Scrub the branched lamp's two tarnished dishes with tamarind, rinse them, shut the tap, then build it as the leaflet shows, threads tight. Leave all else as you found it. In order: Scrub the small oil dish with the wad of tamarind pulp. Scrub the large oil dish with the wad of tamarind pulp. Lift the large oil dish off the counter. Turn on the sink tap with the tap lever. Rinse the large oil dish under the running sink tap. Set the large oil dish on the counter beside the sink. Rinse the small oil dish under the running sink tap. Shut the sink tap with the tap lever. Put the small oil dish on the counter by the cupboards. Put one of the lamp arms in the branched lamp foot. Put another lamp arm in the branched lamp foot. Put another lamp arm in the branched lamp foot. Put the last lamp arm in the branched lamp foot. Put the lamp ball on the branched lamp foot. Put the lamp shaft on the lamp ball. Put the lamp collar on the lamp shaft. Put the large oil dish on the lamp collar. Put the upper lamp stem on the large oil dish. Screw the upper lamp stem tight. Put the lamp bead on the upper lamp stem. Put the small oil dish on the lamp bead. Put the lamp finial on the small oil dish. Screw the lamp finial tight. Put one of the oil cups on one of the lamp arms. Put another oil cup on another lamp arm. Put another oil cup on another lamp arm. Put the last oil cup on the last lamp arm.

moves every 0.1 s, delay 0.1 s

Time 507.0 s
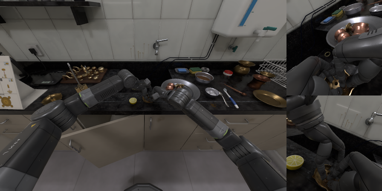C542 R510608359462590523485470594000t515538625i524548625m507549626r490543556l478541551e591601281 L504609363525596487451501413015t517469624i525439626m506438625r490457556l478458551e419574299 E500533

R498500495
R493500489
R490500489
R495501494
R503501500
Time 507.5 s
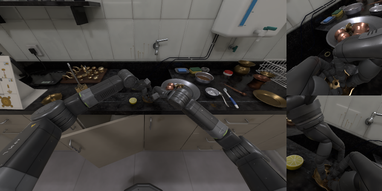C542 R509607357462589524486469594000t515538625i524548625m507549626r490543556l478541551e591602280 L504609363525596487451501413015t516469624i525439626m506438625r490457556l478458551e419574299 E500533

R508502508
R508501511
R503500504
R498500495
R493500489
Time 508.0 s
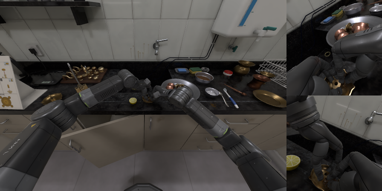C542 R511607360462590523485470594000t515538625i524548625m507549626r490543556l478541551e591602280 L504609363525596487451501413015t517469624i525439626m506438625r490457556l478458551e419574299 E500533

R491500489
R495501495
R503501501
R507502508
R508501512
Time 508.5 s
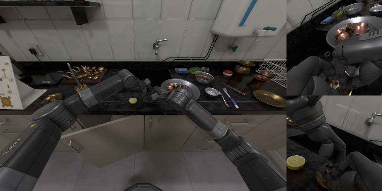C542 R510607358462590523485469594000t515538625i524548625m507549626r490543556l478541551e591602280 L505609363525596487451501413015t516469624i525439626m506438625r490457556l478458551e419574299 E500533

R503500505
R498500495
R493500489
R491500489
R496500495
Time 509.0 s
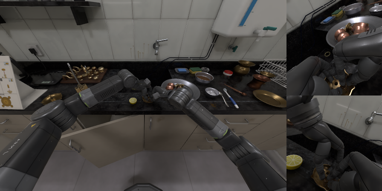C542 R510607358462590523485469594000t515539625i524548625m507549626r490543556l478541551e591602280 L505609363525596487451501413015t516469624i525439626m506438625r490457556l478458551e419574299 E500533

R503501501
R507502508
R508501511
R503500505
R499499496
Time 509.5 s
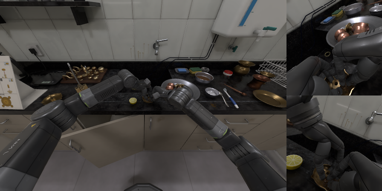C542 R511608360462590523485470594000t515538625i524548625m507549626r490543556l478541551e591602281 L504609363525596487451501413015t517469624i525439626m506438625r490457556l478458551e419574299 E500533

R493500489
R491500489
R492500491
R495501494
hold
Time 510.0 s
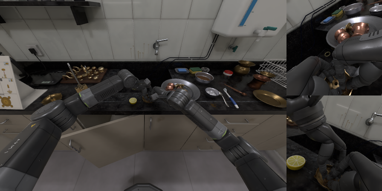C542 R509607357462589524486469594000t515539625i524548625m507549626r490543556l478541551e590603280 L504609363525596487451501413015t516469624i525439626m506438625r490457556l478458551e419574299 E500533

hold
L500499499500500500500
hold
hold
hold
L500499499500500500500
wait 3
R501492494 Lt502474490
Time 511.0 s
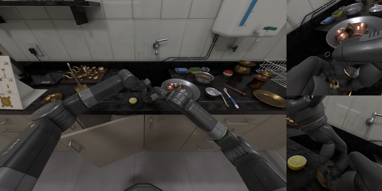C542 R508607356462590523485469594000t515538625i524548625m507549626r490543556l478541551e590603280 L505609362525596487450501413015t516469624i525439626m506438625r490457556l478458551e419574299 E500533

R504482489 Lt501481494i497508497m500509497r500501502l500501501
R511474480 Lt500495498i499499499m500500499r500502506l501501503
R516473474t501510497i499494498m499494497 Lt499505500i500493500m500494500r500502505l501502507
R516478473t501507498i499496499m499495498r500500501 Lt499507500i500493500m500494500r500502507l500501505
R512483479t501508497i499495498l500500501 Lt499508501i499494500m501494501r500501505
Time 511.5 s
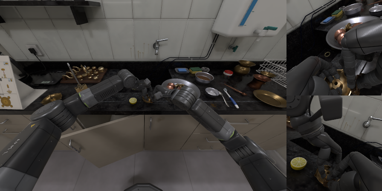C542 R513598349462590523486469594000t515538625i524548625m506549626r490543556l478541551e596600278 L505609362525596487450501413021t516470624i525435625m506435625r490459561l479460556e419574299 E500533

R507491488t501510497i498495498m499494497 Lt500504501i499497500m501495501l500500502
Rt500508498i498496499m500495498 Lt500501500i499500500
Rr500499501 Lm500497500
Rl501499501 Ll500500501
Rr500499501
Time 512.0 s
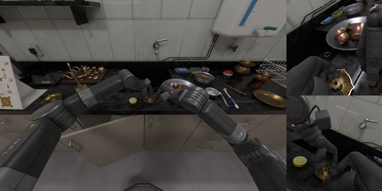C542 R516595345462590523485470594000t515537625i524548625m507548626r490542557l478541552e598599277 L505609362525596487451501413030t515476624i523431626m507430625r490460566l479461559e419574299 E500533

Rr500500501 Lm500499500
R500498499 L499498499
R507491497500497500500 L498489499499500501500
R516482496500495500500 L495479496m499500500
R526473494501492500500 L489473483m499501500
R530469494500491500500 L482475467m500502500
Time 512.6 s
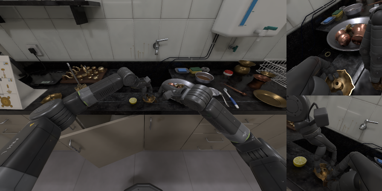C542 R520591344461590521481470593000t515537625i524548625m507548626r490542558l478541553e603595275 L503604361524596486451500413030t515476624i523431626m506429625r490460566l478461559e417571298 E500533

R527472494500492500500t501509497i499496498m499495497 L476479455
R519479495500494500500t501508497 L473482450
R510489497 L472485449e459494480
L472485449
L473484449
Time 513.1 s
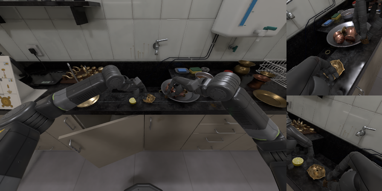C542 R529582342459590517472469591000t515536625i524546624m507548626r490542558l478541553e610589273 L492595340524596487451501413029t515476624i523431626m506431625r490460566l478461559e397568290 E500533

L474485450
L479487459
L484491470
L492494483
hold
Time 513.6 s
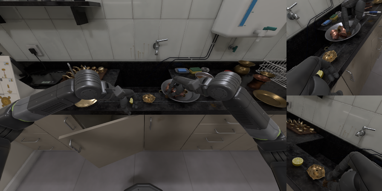C542 R530582342459590517472470591000t515536625i524546624m507548626r490542558l478541553e610589273 L482590321524596487451501413029t515476624i523431626m506431625r490460566l478461559e386566281 E500533

hold
hold
hold
hold
B500501501
B504506509
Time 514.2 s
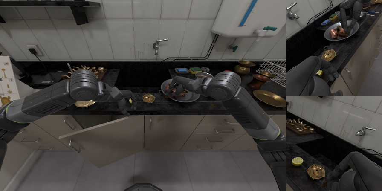C542 R529582342459590517472470591000t515536625i524546624m507548626r490542558l478541553e610589273 L482589320524596486450500413029t515476624i523431626m506431625r490460566l478461559e386566281 E500533

B510517525
B517529543
B522540558
B525547566
B527550571
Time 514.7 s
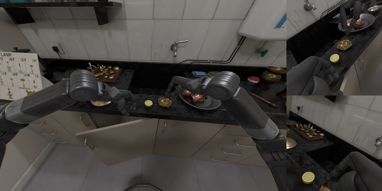C542 R529582342459590517472470591000t515536625i524546624m507548626r490542558l478541553e609589273 L481590320524596486451500413029t515476624i523431626m506431625r490460566l478461559e385566281 E500533

B526548569
B523542562
L502498497 B518534549
B512522533
B506510515
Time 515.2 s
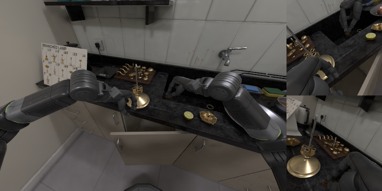C542 R530582341460590517472470591000t515536625i524546624m507548626r490542558l478541553e612589272 L482589319525596486450500413029t515476624i523431626m506431625r490460566l478461559e388566280 E500533

hold
hold
hold
R497499500500499500500
hold
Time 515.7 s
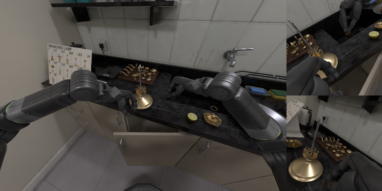C542 R529582342459590517472470591000t515536625i524546624m507548626r490542558l478541553e610589273 L482589320524596486450500413029t515476624i523431626m506431625r490460566l478461559e386566281 E500533

hold
hold
hold
E491502
E469508
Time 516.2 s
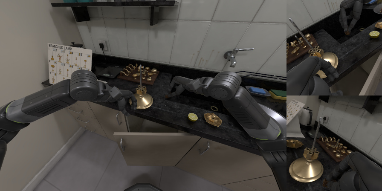C542 R529582342459590517471469591000t515536625i524546624m507548626r490542558l478541553e610589273 L481589320524596486451500413029t515476624i523431626m506431625r490460566l478461559e386566281 E500533

E441514
E422519
E423518
E446513
hold
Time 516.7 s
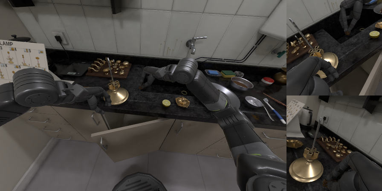C546 R491580347456590503444470577000t515536625i524546624m507548626r490542558l478541553e590588307 L453588311527596495481500402029t515476624i523431626m506431625r490460566l478461559e375565243 E481537

hold
hold
hold
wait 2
L489501506
L477504514500501500500
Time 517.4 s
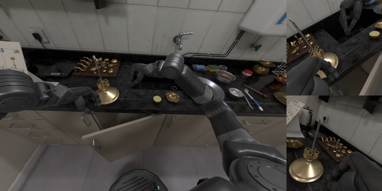C546 R487580347456590501441470575000t515536625i524546624m507548626r490542558l478541553e587588311 L449588310527596496484500401029t515476624i523431626m506431625r490460566l478461559e374565239 E479538

L463506523500502500500
L457508526
L452508529500502500500
L451509529500502500500
L452508530500502500500
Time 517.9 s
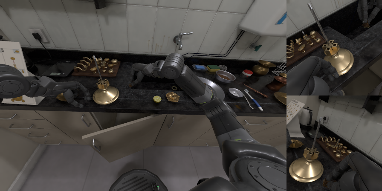C546 R487580347456590501441470575000t515536625i524546624m507548626r490542558l478541553e587588311 L428592323527596494481499402029t515476624i523431626m506431625r490460566l478461559e373567235 E479538

L452509530501502500500
L453508530501502500500
L453508529501502501500
L453508529500502501500e510497520
L455507527501502501500e512495523
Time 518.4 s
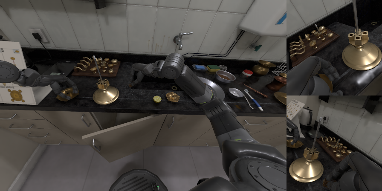C546 R487580347456590501441470575000t515536625i524546624m507548626r490542558l478541553e587588311 L405597337527596493478500403029t515476624i523431626m506431625r490460566l478461559e376568242 E479538

L463506523501502500500
L474504516
L487502508
L495499502500500501500
hold
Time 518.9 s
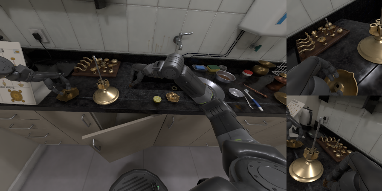C546 R487580347456590501441470575000t515536625i524546624m507548626r490542558l478541553e587588310 L393599344527596493475500403029t515476624i523431626m506431625r490460566l478461559e381567249 E479538

hold
hold
hold
L500507502
L500516504
L500521504
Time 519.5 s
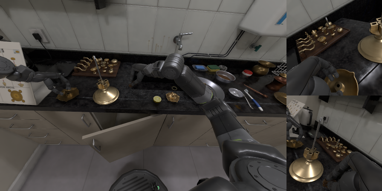C546 R487580347456590501441470575000t515536625i524546624m507548626r490542558l478541553e587588311 L393602345527596493476500403029t515476624i523431626m506431625r490460566l478461559e381568250 E479538

L501519502501500501500
L501511500
hold
hold
Lt500497500i500503500m500502500
Lt500495500i500506500m500505500
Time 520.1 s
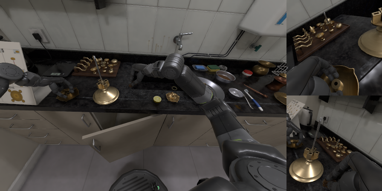C546 R487580347456590501441469575000t515536625i524546624m507548626r490542558l478541553e587588311 L393608346526596494475500403029t515476624i523431626m506431625r490460566l478461559e382571250 E479538

hold
Lt500495500i500506500m500505500
Lt500501500i500501500m500505500
Lt500501500m500505500
Lt500494498i500505498m500502499
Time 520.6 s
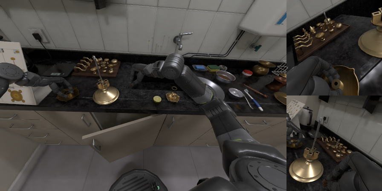C546 R487580347456590501441470575000t515536625i524546624m507548626r490542558l478541553e587588310 L393607346526596494476500403020t515473625i524437626m507438626r490460566l478461559e382571250 E479538

L500499498t501483495i499509497m499504497r500499498l501500498
Lm499504497r500500497
Lt502482495i498509497m500506497l501500497
Lt502482495i498510497m500508497r500500497
Lr500500497l500500498
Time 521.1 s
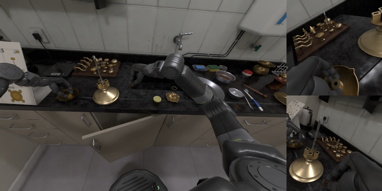C546 R487580347456590501441470575000t515536625i524546624m507548626r490542558l478541553e587588310 L393608346526596494476500403017t515470624i524438625m506438625r490460563l479461556e382571250 E479538

Lt502482494i499511497r500500497l500500498
Lt503481494r500500497l500499498
Lm499509496l500499498
Lt503480493i498511496r500499497l500499498
L501499499l500499498
Li497511496l500499498
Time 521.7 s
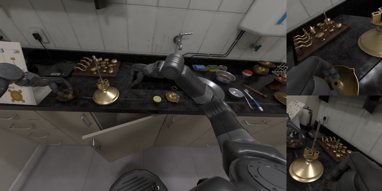C546 R487580347456590501441470575000t515536625i524546624m507548626r490542558l478541553e587588310 L393607346526596494475500403016t515470624i525439625m506438625r491459558l479459553e382571250 E479538

Lr499499499
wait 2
R488501494500501500500 L501500499r500499499
R475503487
R460505481500502499500t501510498 L501501499
R453506478500503498500t501509498 L500502499t504479493i498512496m500510496r500499500
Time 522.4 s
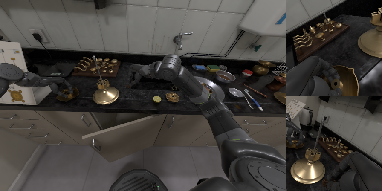C546 R481581344456590502441470575000t515536625i524546624m507548626r490542558l478541553e579590313 L393608346526596494476500403016t514470624i524439625m505438625r490458556l478458551e382571250 E479538

R447507478500503499500 Lt504476492i498513496m500511496
R446508480500503499500 L500503499t504475491i498514495m500511495
R445509485500503499500
R445509488500503499500
R444509491500503499500
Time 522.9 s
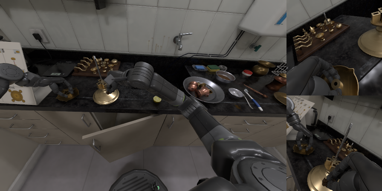C546 R455586335458591503445472578000t515537625i524547625m507548626r490542558l478541553e553593317 L393608346526596494475501403016t514470624i524439625m505438625r490457556l478458551e382571250 E479538

R445509493500503499500t501510497e448497499
R444509495t501511497i498496499m499494497r500500499e449495497
R444510498500502500500t501513496i498495498r500501498l500501499e451494494
R444510501500503500500t501514495m499493496
R444510503500503500500t501515495i498493497m499492496l500501499
